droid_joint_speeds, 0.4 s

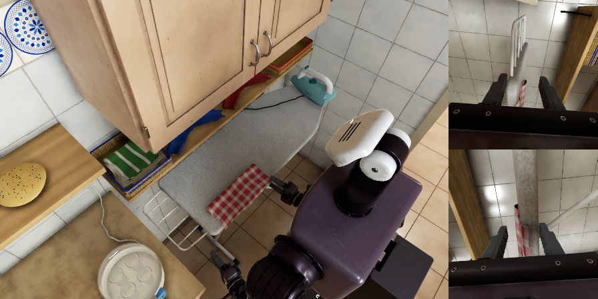R joints -28 11 -11 71 19 41 108, 380 -266 879, 100 0 -8, -8 0 -100, 50. L joints -14 28 -65 71 65 21 -47, 338 163 897, 98 -17 -10, 10 -2 99, 50. Torso joints 944. Base. Camera 41 399 2140, 40 -42 -81, -74 -68 -2

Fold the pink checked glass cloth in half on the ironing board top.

[-0.04, 0.02, 0.00, 0.10, 0.00, -0.06, -0.01, 0.74, 0.00, 0.00, 0.00, 0.00, 0.00, 0.00, 0.00, 0.54, 0.000, 0.000, 0.000, 0.000]
